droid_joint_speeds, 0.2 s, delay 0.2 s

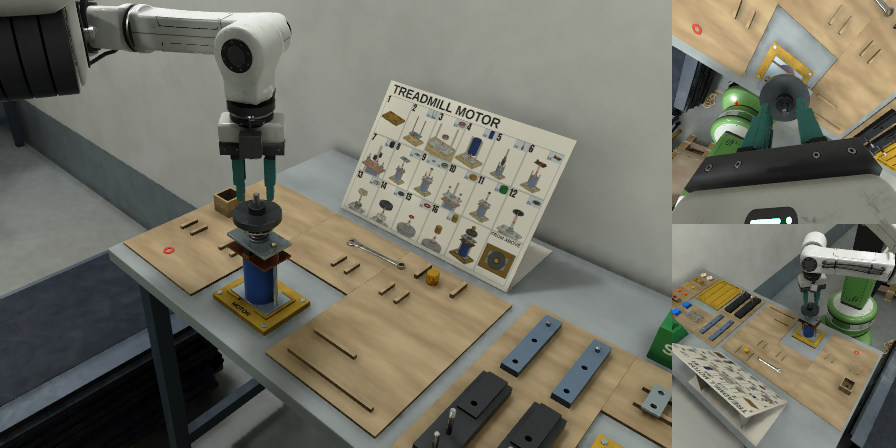R joints -66 78 96 132 -77 -94 69, 621 4 223, 0 0 -100, 71 -70 0, 35. Torso joints 519. Base. Camera 112 -620 686, 63 56 -55, 68 -73 3

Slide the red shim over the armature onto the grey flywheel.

[-0.72, -0.07, 0.42, -0.07, 0.33, 0.27, 0.73, 0.63, 0.005, 0.000, 0.000, 0.00]
